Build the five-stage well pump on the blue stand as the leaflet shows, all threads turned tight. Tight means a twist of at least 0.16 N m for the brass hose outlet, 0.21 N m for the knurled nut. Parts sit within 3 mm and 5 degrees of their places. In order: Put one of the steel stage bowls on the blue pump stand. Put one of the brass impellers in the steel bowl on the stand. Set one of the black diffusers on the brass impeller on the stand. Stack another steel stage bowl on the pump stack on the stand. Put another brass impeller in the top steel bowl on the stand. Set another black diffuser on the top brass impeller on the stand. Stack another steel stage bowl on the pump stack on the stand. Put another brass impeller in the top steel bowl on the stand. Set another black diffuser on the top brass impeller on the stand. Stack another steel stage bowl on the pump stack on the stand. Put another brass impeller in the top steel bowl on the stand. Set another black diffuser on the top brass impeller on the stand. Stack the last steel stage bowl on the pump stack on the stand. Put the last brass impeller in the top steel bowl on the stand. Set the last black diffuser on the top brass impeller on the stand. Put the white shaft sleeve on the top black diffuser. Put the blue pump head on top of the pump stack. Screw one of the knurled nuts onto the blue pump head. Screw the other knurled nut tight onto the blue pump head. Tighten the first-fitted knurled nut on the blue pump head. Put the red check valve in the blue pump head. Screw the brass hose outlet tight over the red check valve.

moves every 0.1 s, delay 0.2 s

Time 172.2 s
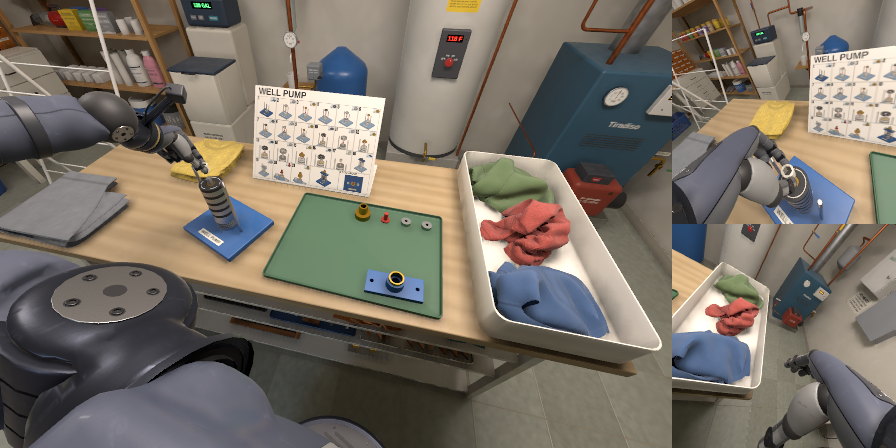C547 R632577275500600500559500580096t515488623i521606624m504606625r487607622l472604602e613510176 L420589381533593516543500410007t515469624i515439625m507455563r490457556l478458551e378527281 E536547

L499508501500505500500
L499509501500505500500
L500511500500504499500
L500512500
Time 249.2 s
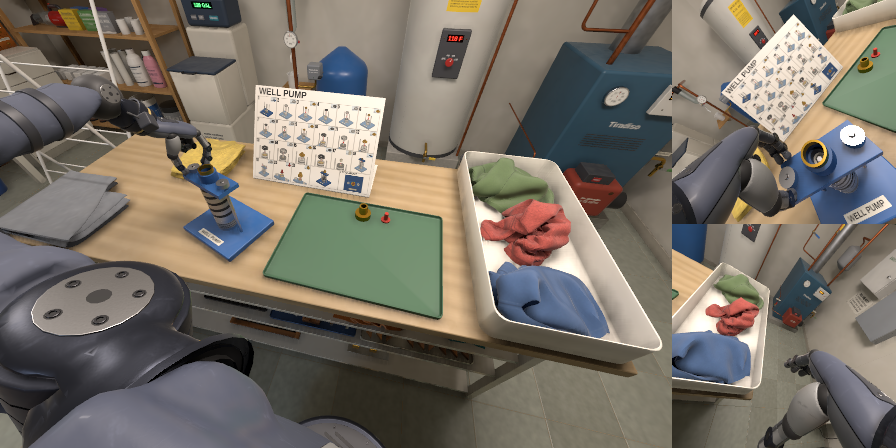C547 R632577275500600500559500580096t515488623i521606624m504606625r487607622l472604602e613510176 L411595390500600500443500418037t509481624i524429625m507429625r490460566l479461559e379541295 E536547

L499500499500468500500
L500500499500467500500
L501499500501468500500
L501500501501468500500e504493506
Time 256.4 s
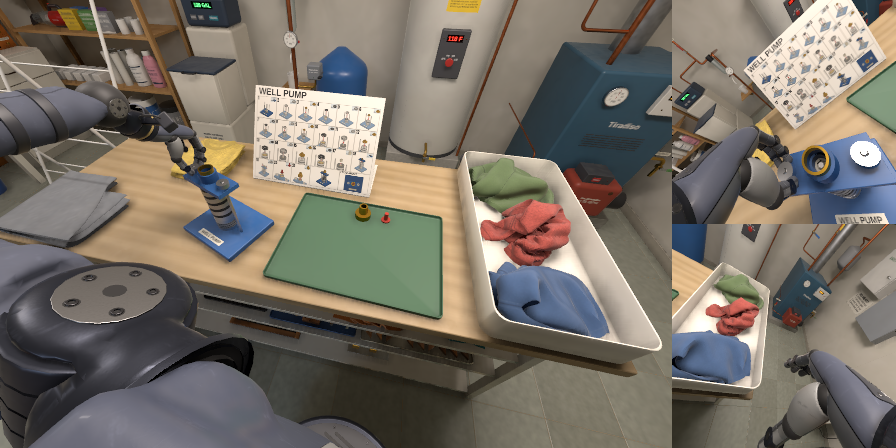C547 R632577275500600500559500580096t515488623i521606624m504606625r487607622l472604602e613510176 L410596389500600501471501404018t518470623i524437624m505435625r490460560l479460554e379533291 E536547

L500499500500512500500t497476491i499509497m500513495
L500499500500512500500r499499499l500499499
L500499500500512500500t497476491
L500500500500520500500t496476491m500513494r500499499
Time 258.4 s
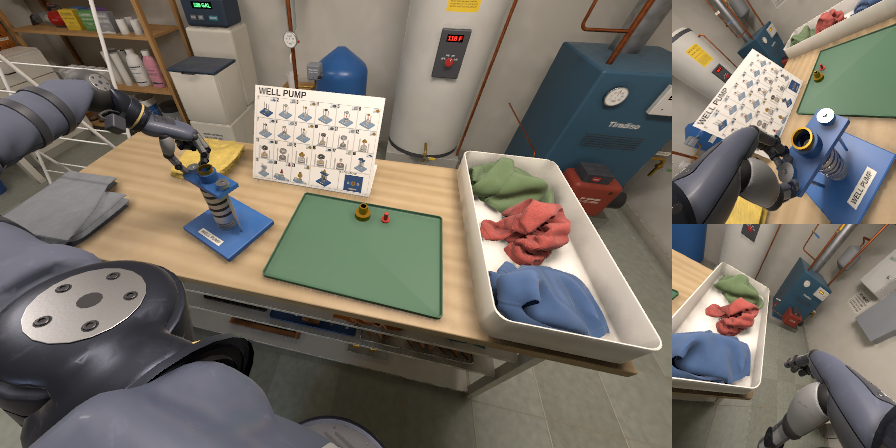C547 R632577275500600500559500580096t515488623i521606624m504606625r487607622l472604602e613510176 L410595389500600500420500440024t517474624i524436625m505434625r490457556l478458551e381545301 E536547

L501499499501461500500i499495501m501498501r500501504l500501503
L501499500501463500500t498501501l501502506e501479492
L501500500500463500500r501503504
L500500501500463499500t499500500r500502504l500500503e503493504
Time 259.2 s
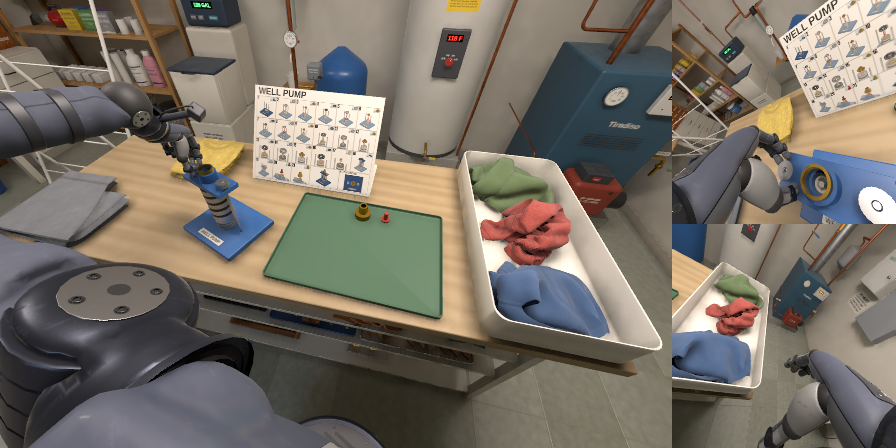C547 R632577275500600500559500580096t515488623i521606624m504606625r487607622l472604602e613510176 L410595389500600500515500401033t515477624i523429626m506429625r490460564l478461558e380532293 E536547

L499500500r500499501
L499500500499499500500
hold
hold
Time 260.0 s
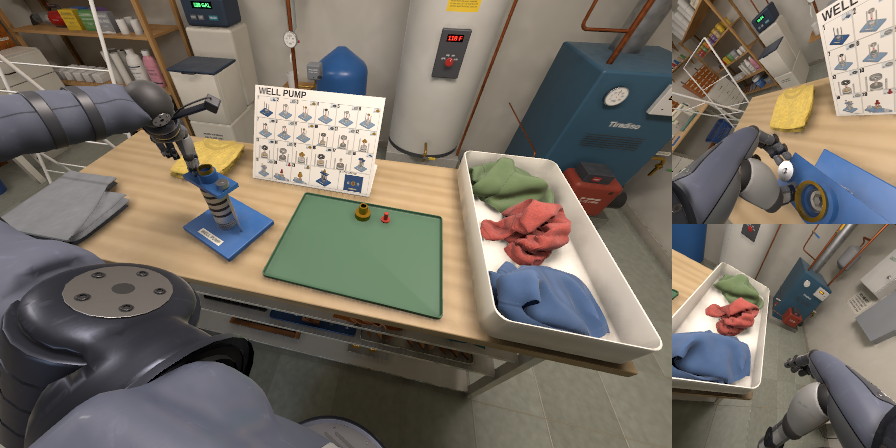C547 R632576275500600500559500580096t515488623i521606624m504606625r487607622l472604602e613510176 L410595389500600500546500411028t515475624i523432626m506432626r490460566l478461559e381534298 E536547

L500500499500507500500t500496500i500507499
L501500499500510500500t500501500i500503499m500502499e497501494
L500500499500517500500t500491497i499507497m500507497r500500499l501500499
L500500499500524500500t501480493i498511496m500512495r500500497l501500497
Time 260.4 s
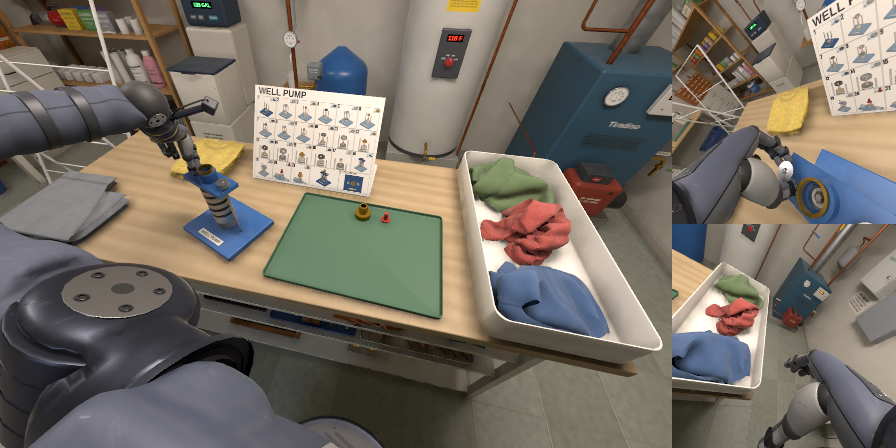C547 R632576275500600500559500580096t515488623i521606624m504606625r487607622l472604602e613510176 L410595389500600500539500408022t515472625i524436626m506433626r490460566l478461559e381533297 E536547

L500499499500530500500t502473490i498515495m499514494
L500499499500534500500m499513495r500500497l501500497
L500499499500533500500t500475491r500500497
L500499500501525499500i497515495l501499498
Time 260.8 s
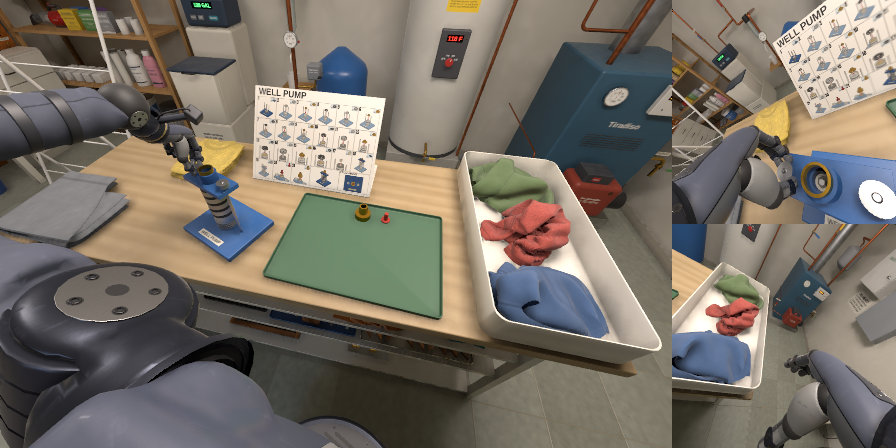C547 R632577275500600500559500580096t515488623i521606624m504606625r487607622l472604602e613510176 L410596389500600500502500400018t518469624i524437625m506435625r490460563l479461557e379533293 E536547

L500499500501517499500r500500497l500500498
L500499499500513500500
L501499500500513500500t498475490r500499497l500500498
L501499500500513500500
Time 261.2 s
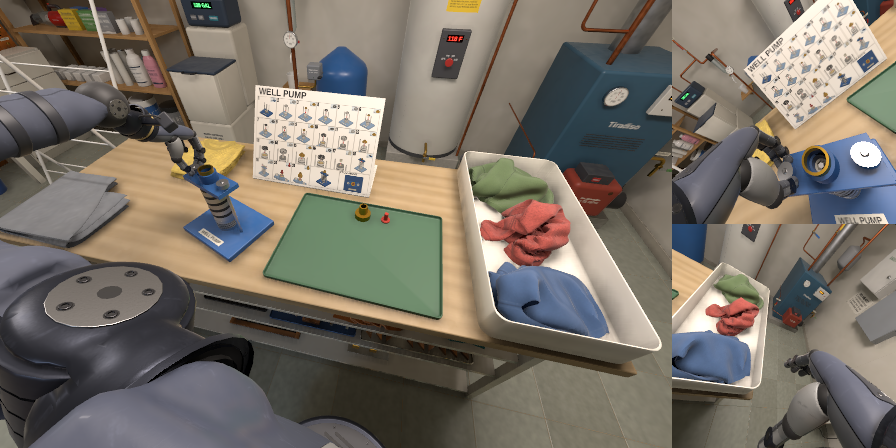C547 R632577275500600500559500580096t515488623i521606624m504606625r487607622l472604602e613510176 L410596389500600501469501405018t518470624i524437625m505436625r490460560l479460554e378535291 E536547

L500499499500512500500
L500499499500512500500t497475490r499499499l500499499
L501499500500512500500
L500499500500520500500
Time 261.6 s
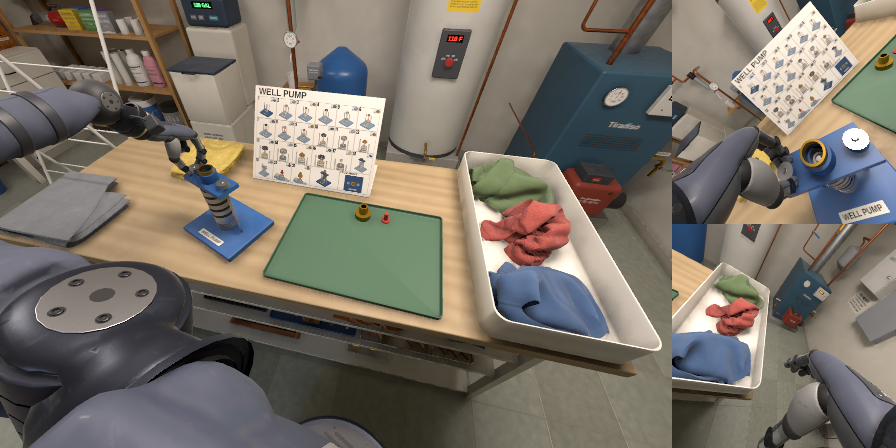C547 R632577275500600500559500580096t515488623i521606624m504606625r487607622l472604602e613510176 L410596389500600500455500411018t518470624i524437625m505436625r490459557l479460552e378538292 E536547

L500499499500533500500t496475490r500499499l500499499
L500499500500542500500
L500499500500544500500
L501499500500537500500
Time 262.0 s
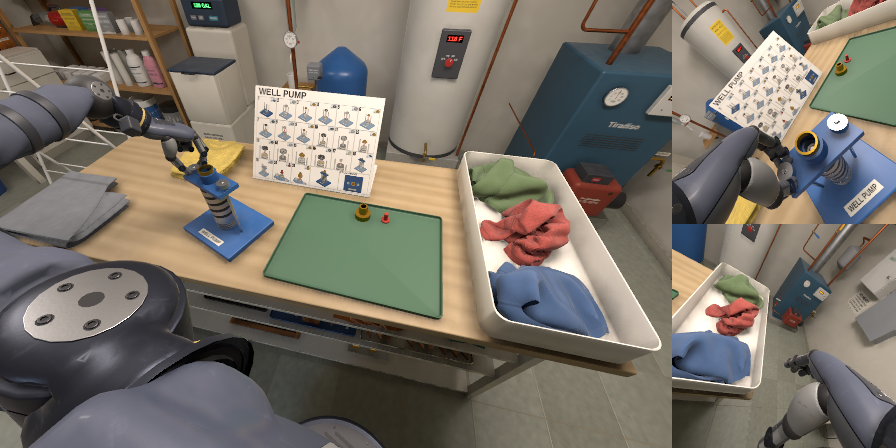C547 R632577275500600500559500580096t515488623i521606624m504606625r487607622l472604602e613510176 L410596389500600500424500435018t517470624i523438625m505436625r490458556l478459551e379543296 E536547

L501499500500520500500
Lt495474490i498514495m501511496r500499500
hold
L501499500500501501500
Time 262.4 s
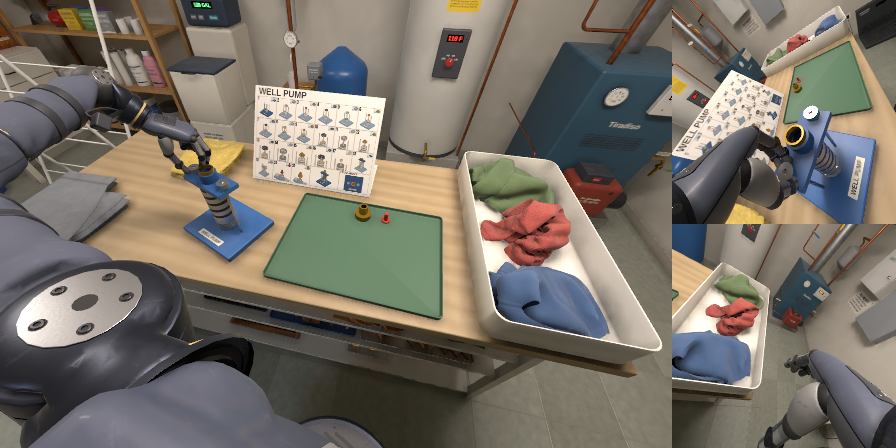C547 R632577275500600500559500580096t515488623i521606624m504606625r487607622l472604602e613510176 L410596389501600500404501471018t518470624i523438625m505437625r490458556l478458551e384548307 E536547

L500499500500500500500
Lt493474490m500510496
hold
hold
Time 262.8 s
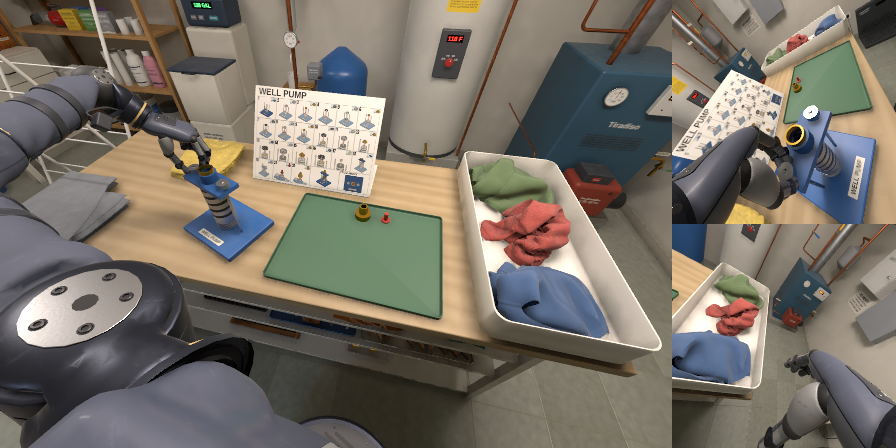C547 R632577275500600500559500580096t515488623i521606624m504606625r487607622l472604602e613510176 L410596389501600500404501471018t518470624i523438625m506437625r490457556l478458551e384548307 E536547

hold
L501499500500498501500t496482494i499510497m500507497
L501499500500494501500t498495498i500503499m500502499
L501499500500487500500t500501500i500499500m500499500
L500499500500479500500t500502500i499497500m500498500
L500500500500470500500t500502500i499496500m500496500
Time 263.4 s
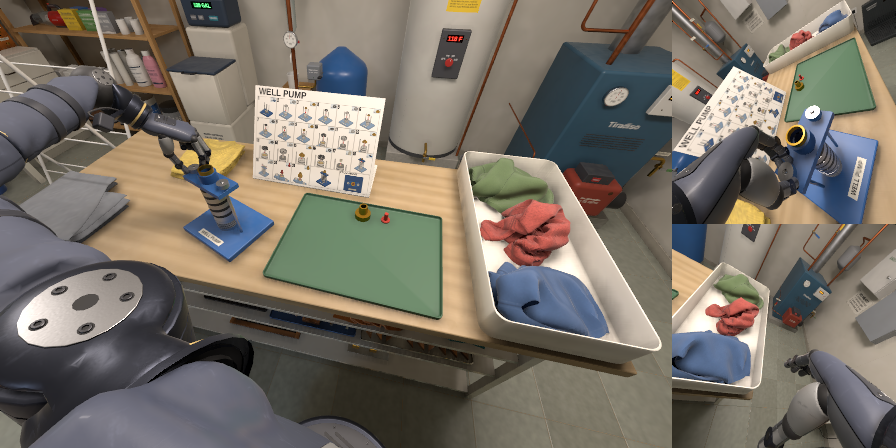C547 R632577275500600500559500580096t515488623i521606624m504606625r487607622l472604602e613510176 L410596389500600500406500466019t518471624i524438625m506436625r490457556l478458551e383547306 E536547

L500500500500463500500t500503500i500494500m500496500
L500499499500460500500t499505500i500494500m500495500r500500503l500501501
L500499499501461500500t498503500r500502506l501502505
L500500500501462500500t498501500i500498500r500501504l500501504
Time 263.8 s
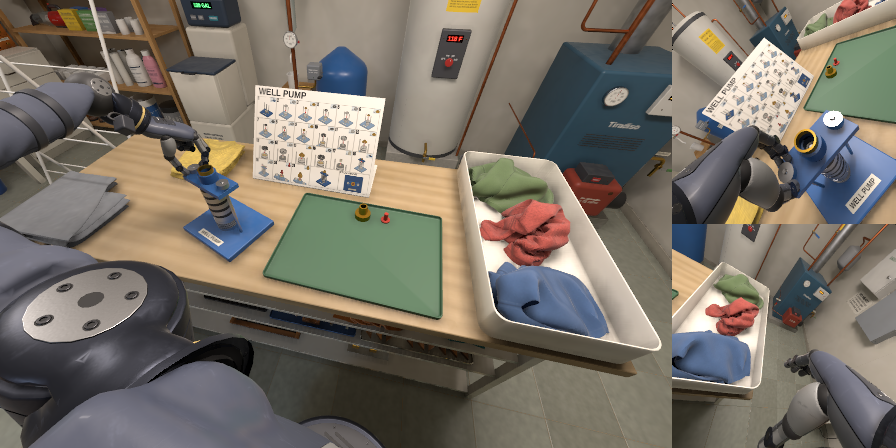C547 R632577275500600500559500580096t515488623i521606624m504606625r487607622l472604602e613510176 L410596389500600499428500431027t518475624i523433625m506432625r490457556l478458551e379543297 E536547

L501500500500463500500r500502505l500501503e503478495
L501500500500466500500l500500502
L500500500501478500500t499500500r500502503
Lr500500502l501500502
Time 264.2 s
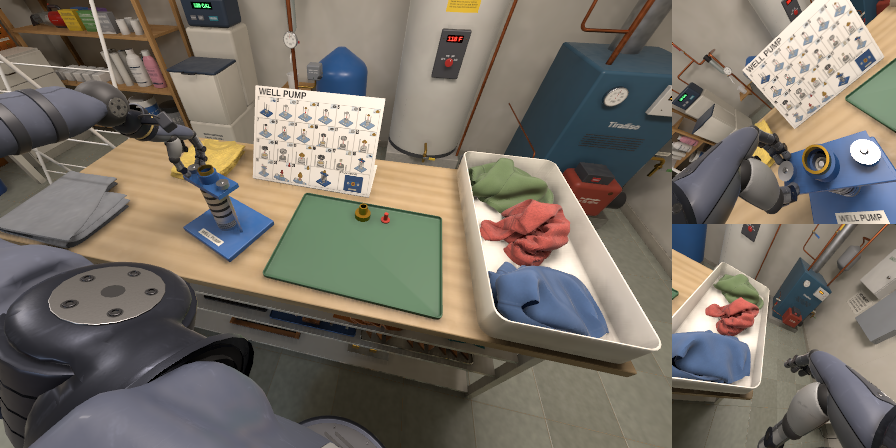C547 R632577275500600500559500580096t515488623i521606624m504606625r487607622l472604602e613510176 L410596389500600500476500403034t516478624i523429626m506429625r490459562l478460555e379533292 E536547

Lr500500502
Ll500500502
Ll500500502
hold
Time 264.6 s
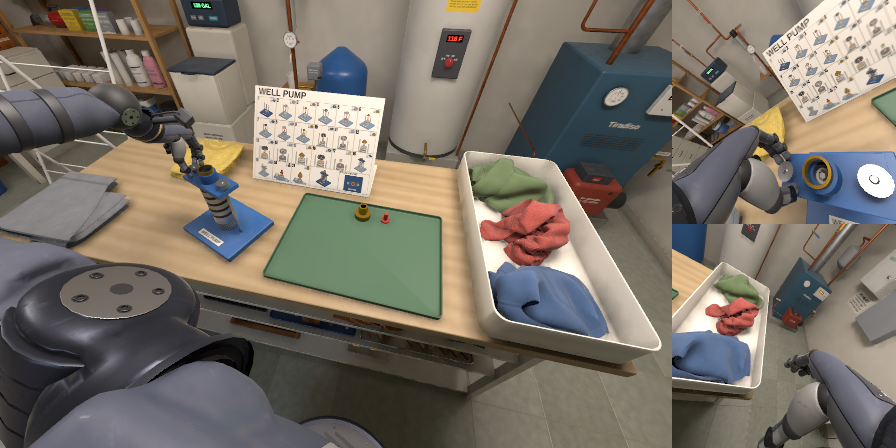C547 R632577275500600500559500580096t515488623i521606624m504606625r487607622l472604602e613510176 L410596389499600501495501400034t515478624i523429626m506429625r490460565l479461557e379531292 E536547

Lt500495500i500505500m500505500
L501500500499501499500
Li500505500m500505500
L500500500500501500500t500496500i500506500m500500499
Li500506500m500499500
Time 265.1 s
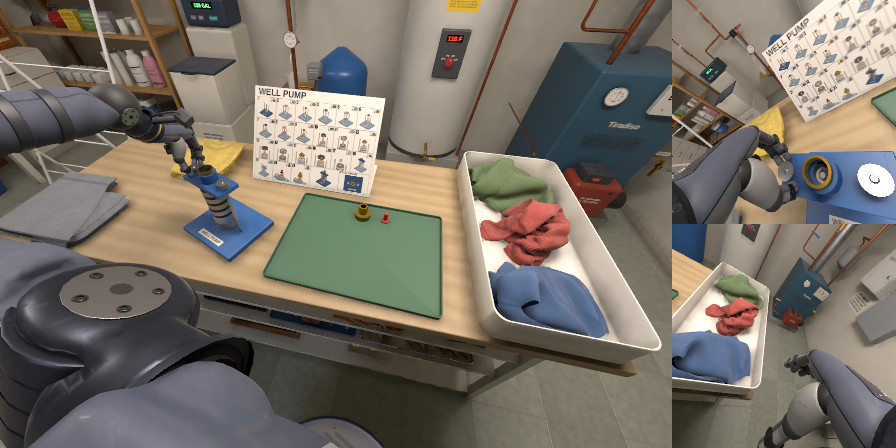C547 R632577275500600500559500580096t515488623i521606624m504606625r487607622l472604602e613510176 L410596389500600500495500400029t515475624i523432626m506431625r490460566l479461559e379531292 E536547

L500499499500502500500t500500499i500501500m500501500
L500499499500502500500t501489497i499505498m500507498r500500499l500500499
L500500500500502500500t502479493i498511496m500512496r500500497l500500497
L500500500500503500500t502481494l501500497
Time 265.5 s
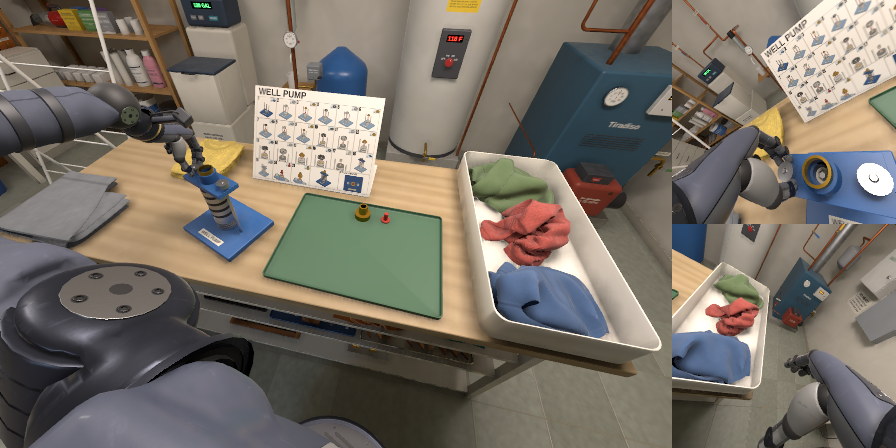C547 R632577275500600500559500580096t515488623i521606624m504606625r487607622l472604602e613510176 L410596389500600500493500400023t515472624i524436626m506432625r490460566l479461559e379531292 E536547

L500499500500504500500t502481494r500500497
L500499500500505500500r500500497l501499498
L500499500500507500500r500500497l500500498
L500499500500508500500t501481494r500500497l500500498
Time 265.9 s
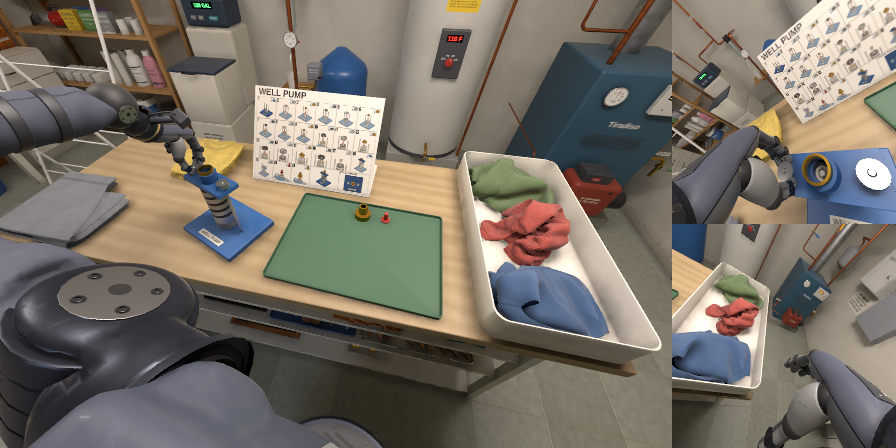C547 R632577275500600500559500580096t515488623i521606624m504606625r487607622l472604602e613510176 L410596389500600500488500401019t516470624i523437625m507434625r490460563l479461556e379531292 E536547

L500500499500510500500t500481494r500500497l500500498
L500500499500513500500
L501499500500515500500t499479493i499512496m499510496r500499498l500499498
L501499500500517500500t498476491i498514495m499511495
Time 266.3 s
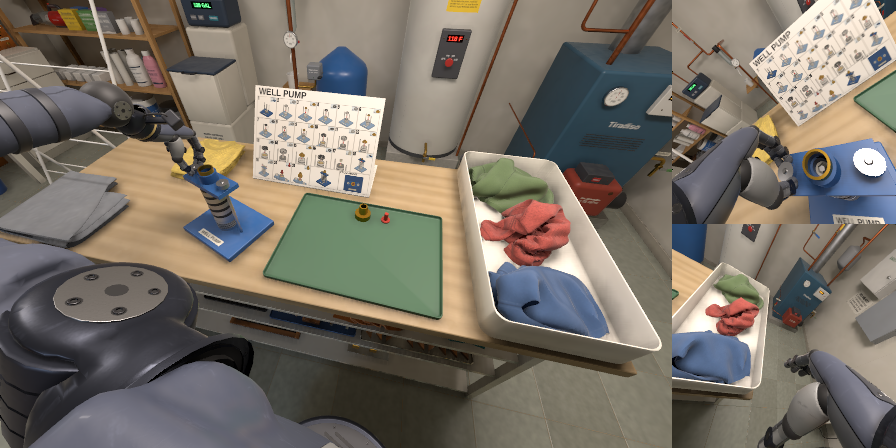C547 R632577275500600500559500580096t515488623i521606624m504606625r487607622l472604602e613510176 L410596389500600500477500403019t518470624i523437625m506435625r490460559l479460554e379533291 E536547

L501499499500518500500t497474490i498515495m500512495
L500499499500515500500r499499499l500499499
L501499500500511500500t495475490
L501499499500508500500t493475490r500499499
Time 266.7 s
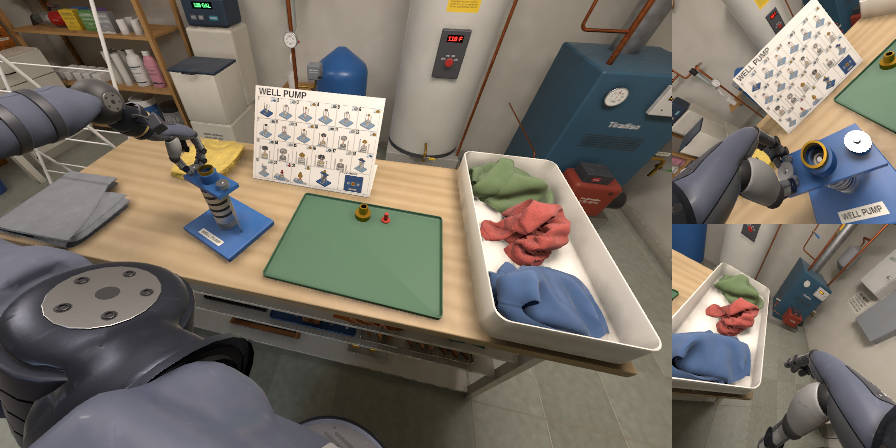C547 R632577275500600500559500580096t515488623i521606624m504606625r487607622l472604602e613510176 L410596389500600500454500411017t520469624i523437625m505436624r490459558l478459552e378537292 E536547

L501499499500506500500
L501500499500506500500t491475490i498515494m500510496r500498499
L501500499500507500500
L501499499500507500500t489475489
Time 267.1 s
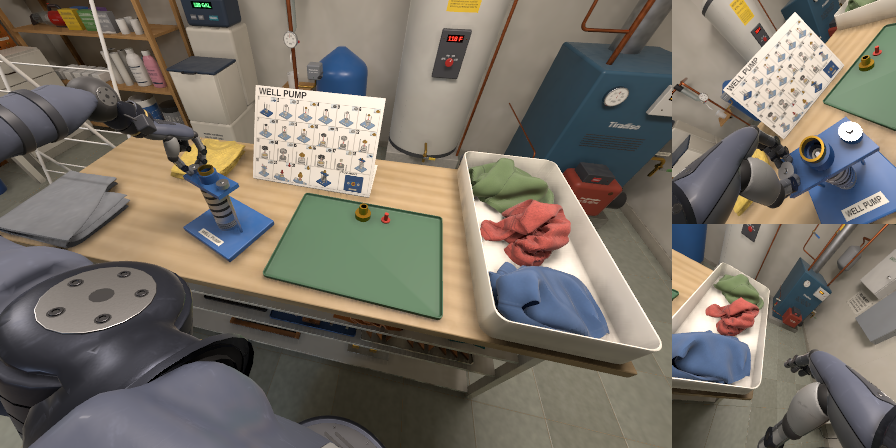C547 R632577275500600500559500580096t515488623i521606624m504606625r487607622l472604602e613510176 L410596389500600500444500417017t522469624i523437626m506437624r490458556l478458551e379539294 E536547

L500499499500506500500
L500499499500506500500t488475489i498514495
L500499500500507500500
L500500500500507500500t487476490m501512495
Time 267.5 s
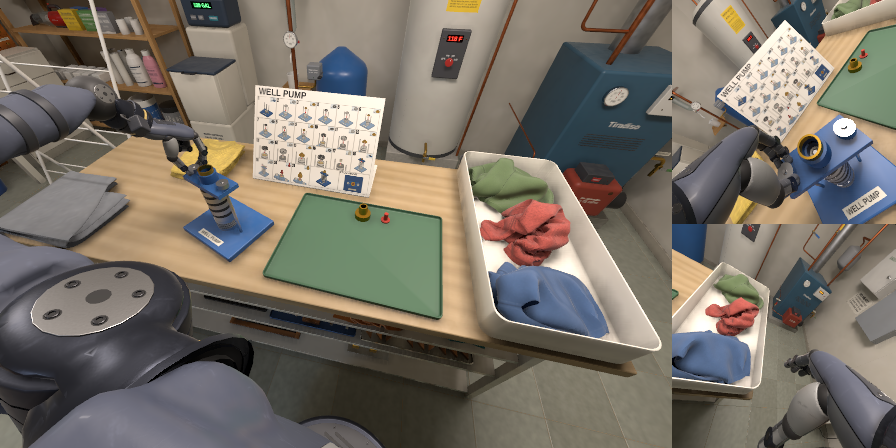C547 R632577275500600500559500580096t515488623i521606624m504606625r487607622l472604602e613510176 L410596389500600500437500422016t522468623i524438625m505437625r490457556l478458551e378541295 E536547

L500500500500506500500
L500499500500506500500t486476489i498512496
L500500500500499500500
hold
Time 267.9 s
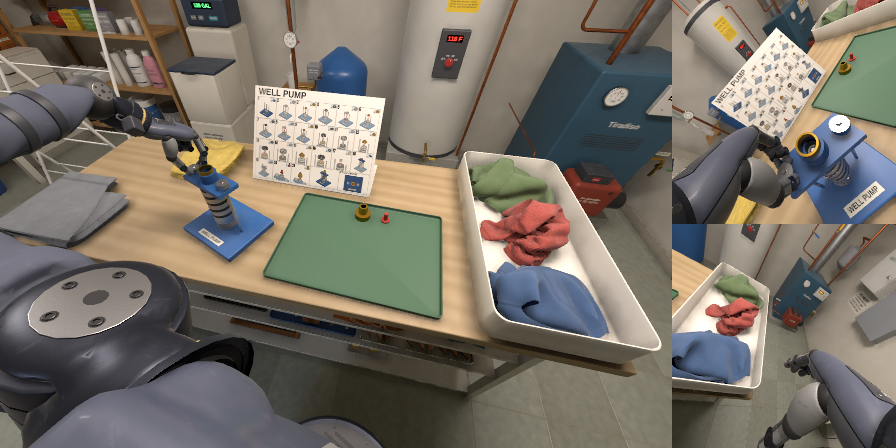C547 R632577275500600500559500580096t515488623i521606624m504606625r487607622l472604602e613510176 L410596389500600500431500428015t522468623i524439625m505436625r490457556l478458551e379542296 E536547

Lt487476490i499507498
hold
Li500504498m500514494
L495500505500499500500t496486495i500502499m500508497
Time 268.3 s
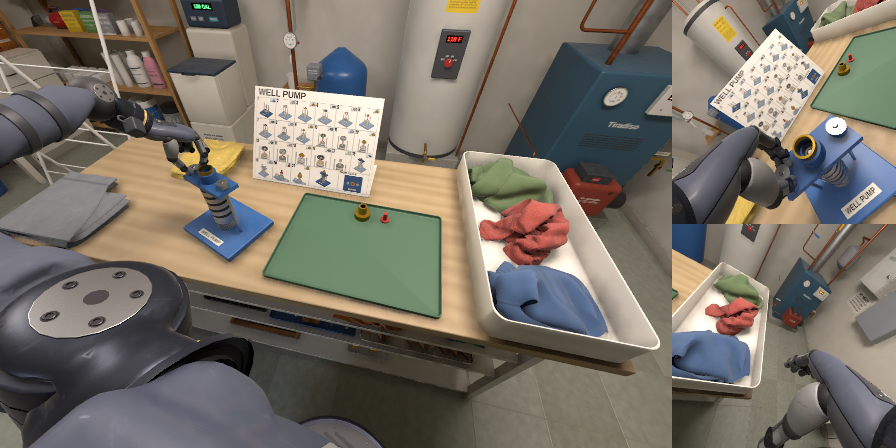C547 R632577275500600500559500580096t515488623i521606624m504606625r487607622l472604602e613510177 L411596389500600500432500427013t517468623i523444623m506435625r490457556l478458551e378542296 E536547

L492500507500496500500t499497499i500501500m500502500
L491500508501491500500t499501500i499499500m499499500
L491500507501484501500t498502500i499498500m499498500
L492501505501481501500t496502499i499498499m500496499
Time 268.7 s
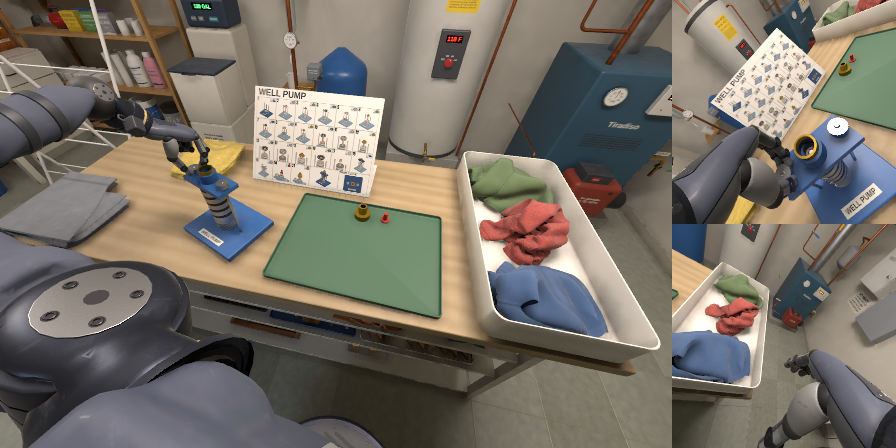C547 R632577275500600500559500580096t515488623i521606624m504606625r487607622l472604602e613510177 L410596389501600499433500426015t519469624i524443624m507435625r490457556l478458551e378542296 E536547

L494501504501484500500t495504500i500494500m500494500r500501501l500501501
L496501502500490500500t494504500i500493500m500497500r500500503l500500503
Lt494503500i500491501r500501504l500501503
Li500495501r500503505l501502506
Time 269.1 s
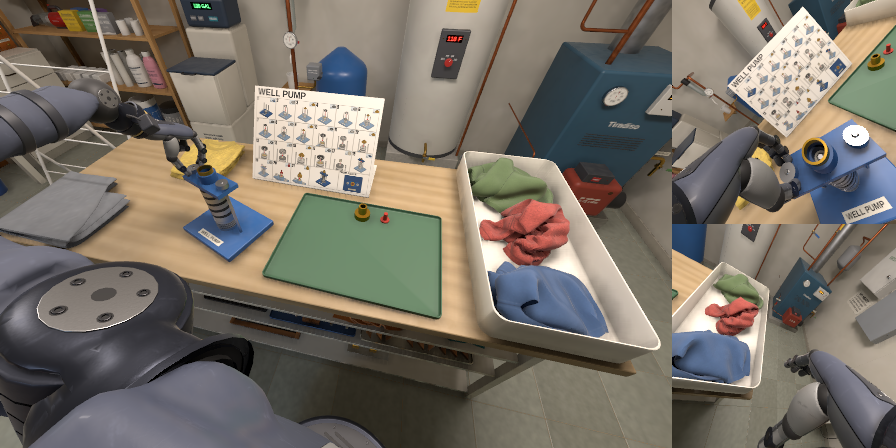C547 R632577275500600500559500580096t515488623i521606624m504606625r487607622l472604602e613510177 L409596390500600500451500413027t520475624i523436624m506430625r490457556l478458551e378538294 E536547

Lt500501500r500502506
Ll500500503
Lt501496500i500505500m500505500r500500504l500500502
L501500498500501500500r500500502
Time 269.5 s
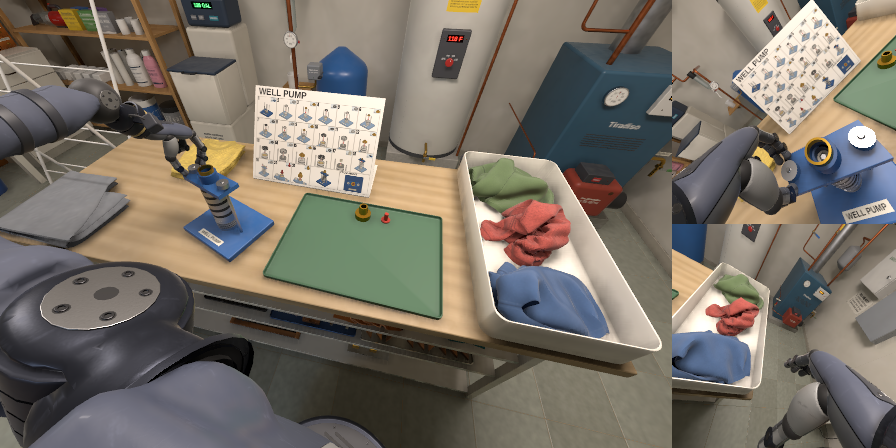C547 R632577275500600500559500580096t515488623i521606624m504606625r487607622l472604602e613510176 L409596390500600500455500411034t514478624i524428625m506429625r490460562l479461557e378537293 E536547

L503500497i500505500m500505500
L502499498500501500500t500497500i500505500m500505500
L501499500500501500500i500505500m500505500
L500500500500502500500t500500501i500501500m501500500
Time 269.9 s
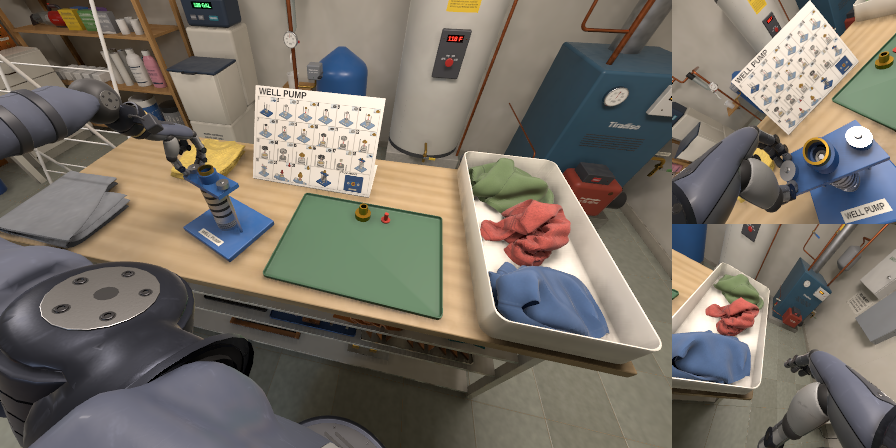C547 R632577275500600500559500580096t515488623i521606624m504606625r487607622l472604602e613510176 L409596390500600500454500411025t515474624i524433625m506434625r490460566l478461559e378537293 E536547

L500500500500502500500t501492498i499504498m500503498r500500499
L500500499500502500500t502480494i499509497m499508496r500500497l501500498
L500500499500502500500t503471489i498514495m499513494
L501499500500504500500t503473490i498514495r500500497l501500497
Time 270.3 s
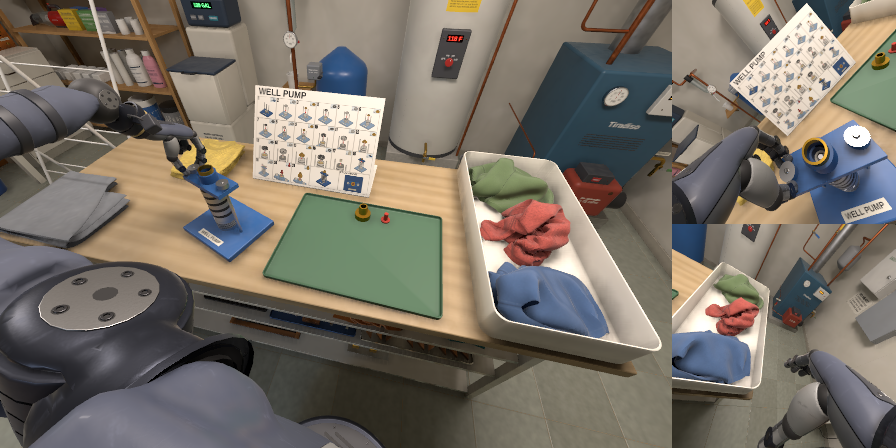C547 R632577275500600500559500580096t515488623i521606624m504606625r487607622l472604602e613510176 L409596390500600500452500412024t515474625i524435626m507436626r490460566l478461559e378538293 E536547

L501499500500505500500t503473490i498516495m500514494r500500497
L501499500500507500500r500500497l500500498
L501499499500508500500m499513495r500500497l500500498
L501499499500510500500
